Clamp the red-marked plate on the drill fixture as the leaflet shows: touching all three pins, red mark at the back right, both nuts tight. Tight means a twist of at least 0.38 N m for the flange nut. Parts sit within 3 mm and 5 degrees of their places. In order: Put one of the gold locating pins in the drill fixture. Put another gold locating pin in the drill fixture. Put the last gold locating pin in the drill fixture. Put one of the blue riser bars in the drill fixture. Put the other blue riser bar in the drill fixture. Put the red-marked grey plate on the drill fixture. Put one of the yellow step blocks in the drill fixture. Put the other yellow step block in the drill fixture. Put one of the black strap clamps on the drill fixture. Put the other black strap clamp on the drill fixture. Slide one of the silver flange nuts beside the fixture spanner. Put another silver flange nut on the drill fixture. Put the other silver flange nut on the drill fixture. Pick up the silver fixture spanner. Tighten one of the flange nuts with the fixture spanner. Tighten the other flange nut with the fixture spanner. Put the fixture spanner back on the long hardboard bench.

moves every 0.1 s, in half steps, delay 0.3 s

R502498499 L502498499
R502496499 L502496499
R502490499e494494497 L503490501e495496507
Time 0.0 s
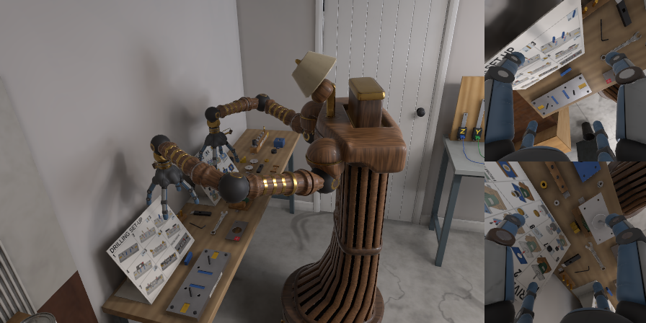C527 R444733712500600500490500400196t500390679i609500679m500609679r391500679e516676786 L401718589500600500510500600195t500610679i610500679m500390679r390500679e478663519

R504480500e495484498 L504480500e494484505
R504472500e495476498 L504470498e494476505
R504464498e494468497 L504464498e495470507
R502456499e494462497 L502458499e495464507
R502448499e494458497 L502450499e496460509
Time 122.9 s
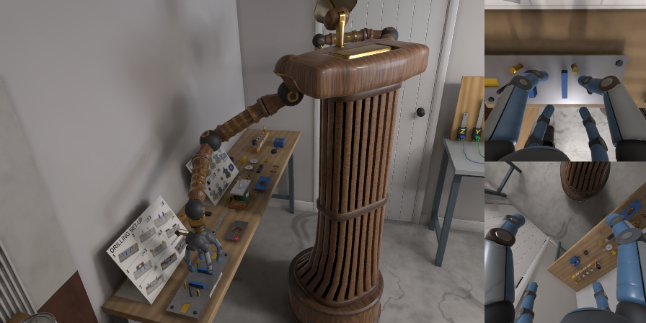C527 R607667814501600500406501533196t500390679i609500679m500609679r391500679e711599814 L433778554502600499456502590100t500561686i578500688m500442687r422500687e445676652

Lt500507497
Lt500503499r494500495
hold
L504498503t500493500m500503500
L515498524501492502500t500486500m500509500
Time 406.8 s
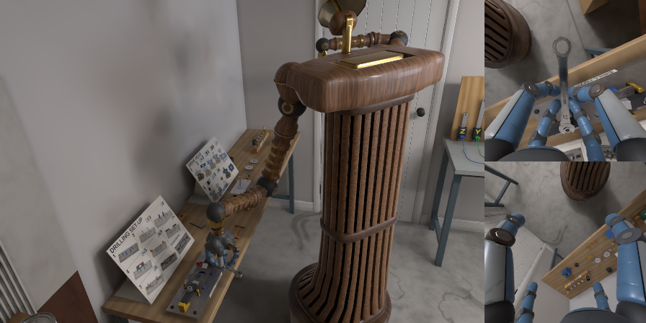C527 R604667773500600500406500533196t500390679i609500679m500609679r391500679e708599773 L453781552500600500500500400022t500519678i524499677m502478678r481502678e508735636

Le453476531
Le453472531
Lr511491494e452470529
Le451468528
Le450466526
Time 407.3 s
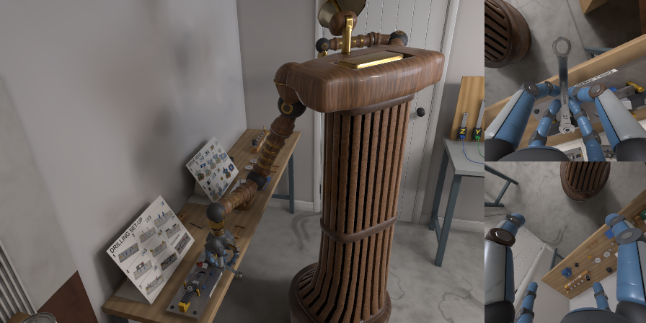C527 R604667773500600500406500533196t500390679i609500679m500609679r391500679e708599773 L453781552499600501500501400021t500519678i524499677m502478678r481502678e496730644

Le451464523
Le451462523
Le452460520
Le456464516
hold
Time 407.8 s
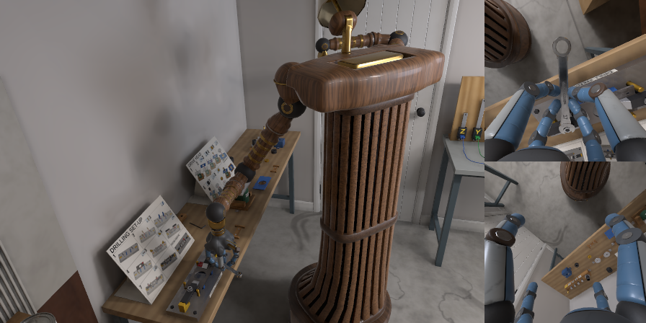C527 R604667773500600500406500533196t500390679i609500679m500609679r391500679e708599773 L453781552499600501500501400021t500519678i524499677m502478678r481502678e482721650

hold
hold
L507498496
L512498494
L516498492
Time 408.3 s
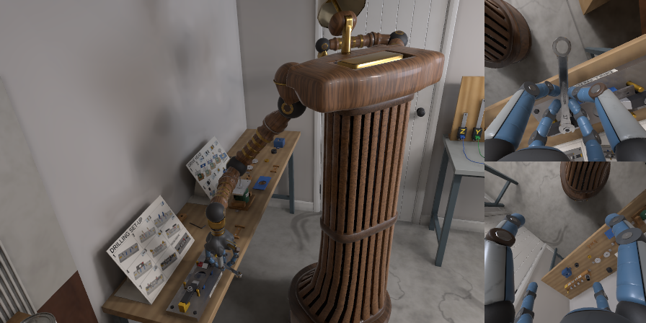C527 R604667773501600500406501533196t500390679i609500679m500609679r391500679e708599773 L453781552500600500500500400021t500519678i524499677m502478678r481502678e474714653

L518498491e516512496
L521498489e521518493
L520498487e519516493
L517498489e513512495
L512496496500498500500
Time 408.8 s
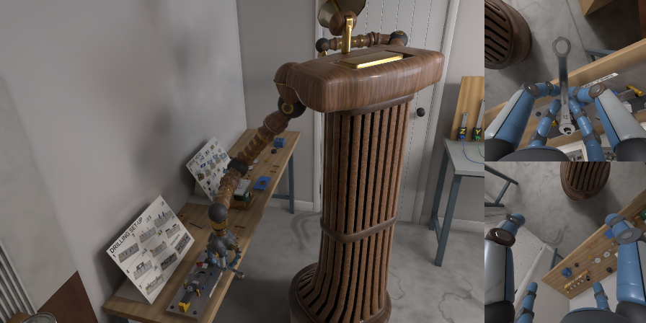C527 R604667773501600500406501533196t500390679i609500679m500609679r391500679e708599773 L456781550500600500501500400021t500519678i524499677m502478678r481502678e477717651

L509484513500484500500
L508470532500466500500
L508468550500448500500e471458562
L511474564500432500500e463442576
L513480572502426499500e465434581
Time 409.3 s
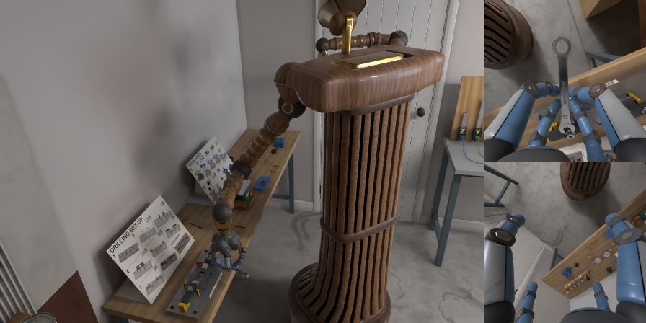C527 R604667773501600500406500533196t500390679i609500679m500609679r391500679e708599773 L459779550500600500506500400021t500519678i524499677m502478678r481502678e478717652

L511484573502426499500e469430579
L510492571501426497500e472426576
L510504567501430497500e477430568
L507530544501452497500e493460542
L506550520502478499500e506492515
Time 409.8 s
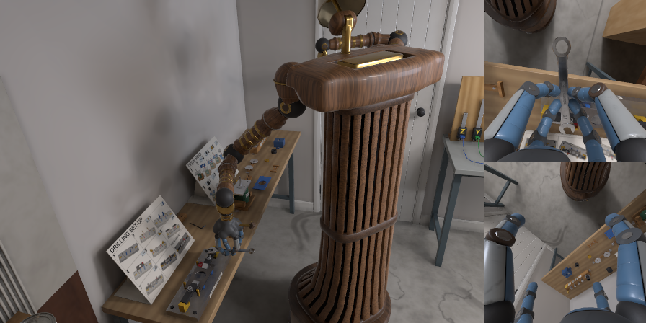C527 R604667773501600500406501533196t500390679i609500679m500609679r391500679e708599773 L462773570499600499569500427021t500519678i524499677m502478678r481502678e468698675

L503538505502494499500e506502503
hold
hold
hold
hold
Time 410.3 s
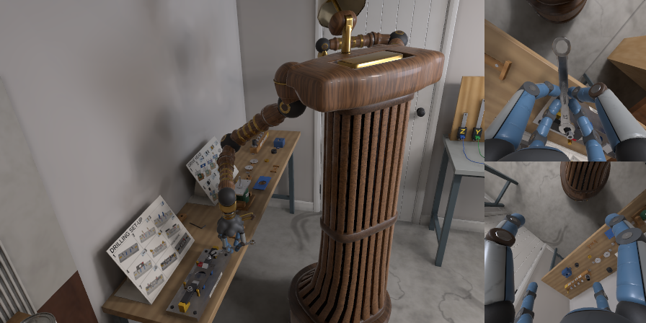C527 R604667773500600500406500533196t500390679i609500679m500609679r391500679e708599773 L463781578500600500587500451021t500519678i524499677m502478678r481502678e467694680

hold
hold
L499500494500502500500
L495500491500504500500
L493498490500506500500
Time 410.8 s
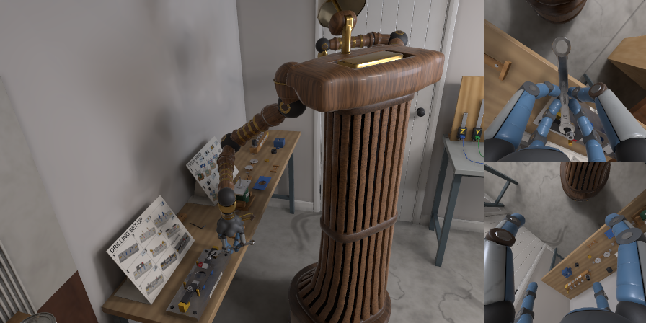C527 R604667773500600500406500533196t500390679i609500679m500609679r391500679e708599773 L463781578500600500587500451021t500519678i524499677m502478678r481502678e467694680

L493498490500506500500
L494498492
L494498492
L492498493
L502498499r512490493
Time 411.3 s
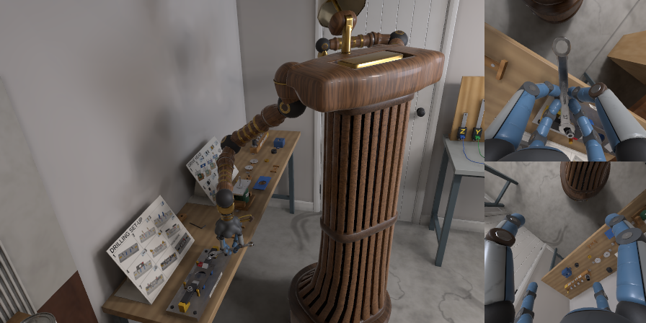C527 R604667773500600500406500533196t500390679i609500679m500609679r391500679e708599773 L461781576501600500585499447021t500519678i524499677m502478678r481502678e467695679

hold
Lr510490494
hold
hold
hold
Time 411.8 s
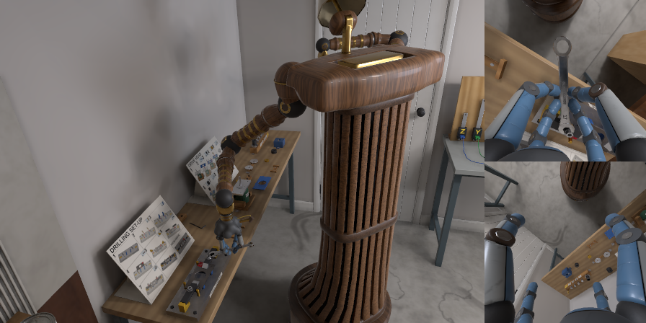C527 R604667773500600500406500533196t500390679i609500679m500609679r391500679e708599773 L461781576500600500585499447021t500519678i525499678m502478678r481502678e467695678

hold
L505498502
L509498504
L514498506
L519500506
L521500510
L521498510
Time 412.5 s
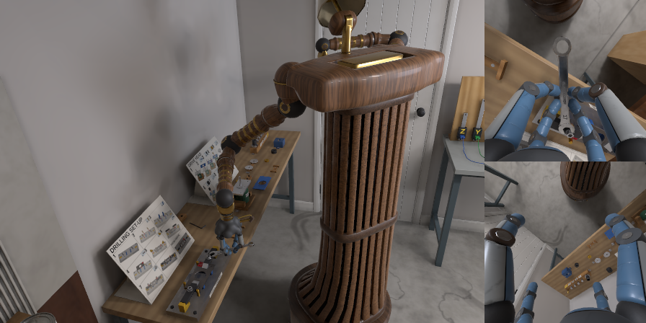C527 R604667773501600500406500533196t500390679i609500679m500609679r391500679e708599773 L462781577500600500585499447021t500519678i525499678m502478678r481502677e468695679

L517498507
L511496503
L499486498e492490502
L489480492e487488496
L486496487501502502500e491498491
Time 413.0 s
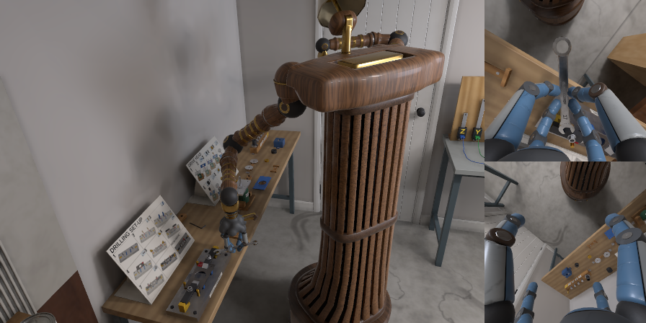C527 R604667773501600500406501533196t500390679i609500679m500609679r391500679e708599773 L467781579500600500585499447021t500519678i525499678m502478678r481502677e470696682

L486514487
L491514491
hold
hold
hold
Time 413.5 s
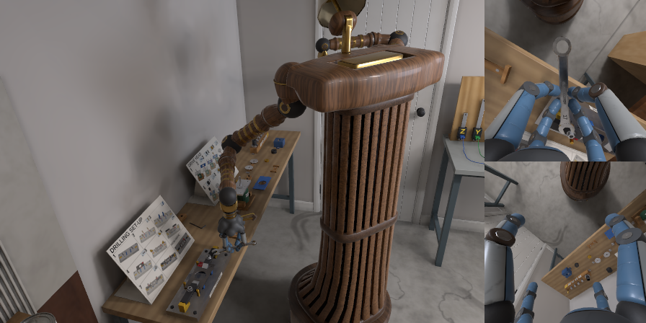C527 R604667773500600500406500533196t500390679i609500679m500609679r391500679e708599773 L463781577500600500584500446021t500519678i525499678m502478678r481502677e468696679

hold
hold
L497498499500496500500
L491498500500494500500
L488498499500494500500
